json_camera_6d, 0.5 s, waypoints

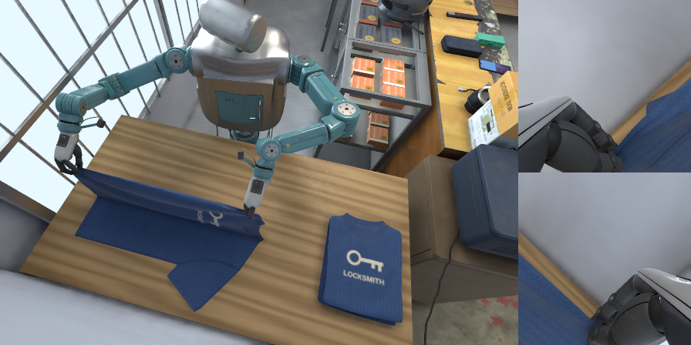R -630 -8 933, -10 69 72, -22 69 -69, 0, tips 15 35 125, 22 51 126, 5 51 126. L -29 133 882, -10 69 72, 22 -69 69, 1, tips 16 -35 125, 22 -51 126, 7 -52 126. Base. Camera 1045, 4 -49 -87
{"right": {"position": [-0.630, -0.008, 0.933], "rotation": [0.969, 0.231, -0.081, -0.222, 0.687, -0.692], "gripper": 0.000, "thumb": [0.015, 0.035, 0.125], "index": [0.022, 0.051, 0.126], "middle": [0.005, 0.051, 0.126]}, "left": {"position": [-0.029, 0.133, 0.882], "rotation": [-0.971, -0.226, 0.084, 0.220, -0.687, 0.692], "gripper": 0.001, "thumb": [0.016, -0.035, 0.125], "index": [0.022, -0.051, 0.126], "middle": [0.007, -0.052, 0.126]}, "base": [0.000, 0.000, 0.000]}

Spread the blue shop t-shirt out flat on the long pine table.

{"right": {"position": [-0.622, -0.027, 1.001], "rotation": [0.970, 0.230, -0.081, -0.222, 0.689, -0.690], "gripper": 0.000, "thumb": [0.021, 0.079, 0.102], "index": [0.017, 0.022, 0.110], "middle": [0.005, 0.036, 0.117]}, "left": {"position": [-0.021, 0.114, 0.950], "rotation": [-0.970, -0.226, 0.084, 0.220, -0.688, 0.691], "gripper": 0.000, "thumb": [0.021, -0.078, 0.103], "index": [0.018, -0.023, 0.111], "middle": [0.005, -0.037, 0.118]}, "base": [0.000, 0.000, 0.000]}
